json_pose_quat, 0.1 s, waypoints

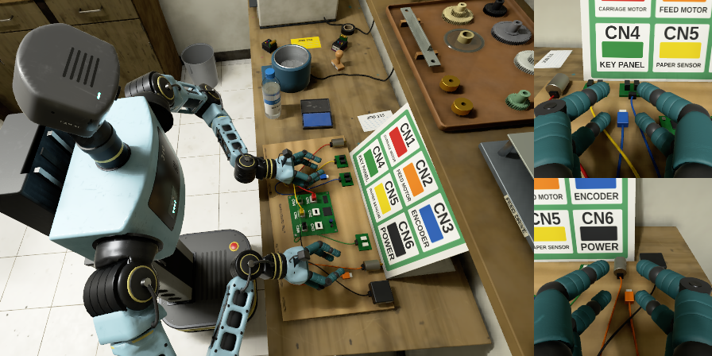R 481 -180 113, 94 1 -34, 1 -100 0, 26, tips 19 -21 131, 19 21 131, -19 21 131, -19 -21 131. L 495 123 73, 97 1 -24, 1 -100 0, 26, tips 19 21 131, 19 -21 131, -19 -21 131, -19 21 131. Base. Camera 349 -366 879, -1 51 -86, 99 -9 -7
{"right": {"position": [0.481, -0.180, 0.113], "rotation": [0.002, -0.819, -0.002, -0.574], "gripper": 0.026, "thumb": [0.019, -0.021, 0.131], "index": [0.019, 0.021, 0.131], "middle": [-0.019, 0.021, 0.131], "ring": [-0.019, -0.021, 0.131]}, "left": {"position": [0.495, 0.123, 0.073], "rotation": [0.003, -0.789, -0.004, -0.615], "gripper": 0.026, "thumb": [0.019, 0.021, 0.131], "index": [0.019, -0.021, 0.131], "middle": [-0.019, -0.021, 0.131], "ring": [-0.019, 0.021, 0.131]}, "base": [0.000, 0.000, 0.000]}

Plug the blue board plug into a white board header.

{"right": {"position": [0.480, -0.180, 0.114], "rotation": [0.001, -0.821, -0.002, -0.571], "thumb": [0.019, -0.020, 0.131], "index": [0.019, 0.020, 0.131]}, "left": {"position": [0.503, 0.124, 0.063], "rotation": [0.003, -0.789, -0.005, -0.614], "index": [0.019, -0.020, 0.131]}, "base": [0.001, 0.000, 0.000]}
